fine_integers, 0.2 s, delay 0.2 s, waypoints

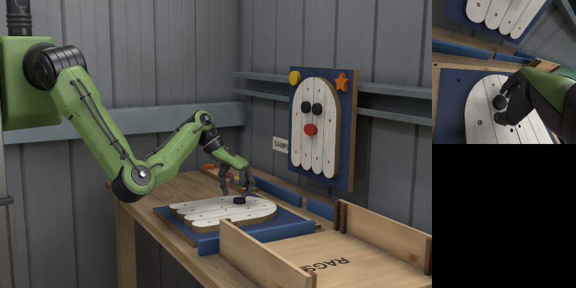R 479 -394 68, 0 0 -100, 50 -87 0, 43, tips 15 18 124, 24 76 126, 6 75 125, -10 40 66. Base. Camera -589 -1372 486, 70 69 -19, 70 -71 0
47915,-39371,6768,-30328,-8134,-68,4274,1536,1780,12434,2406,7571,12551,638,7538,12508,-998,4019,6590,0,0,0

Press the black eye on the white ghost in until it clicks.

46939,-37969,5987,-30124,-8864,-73,4353,1522,1790,12435,2399,7618,12550,635,7583,12506,-995,4018,6547,-1,0,-14
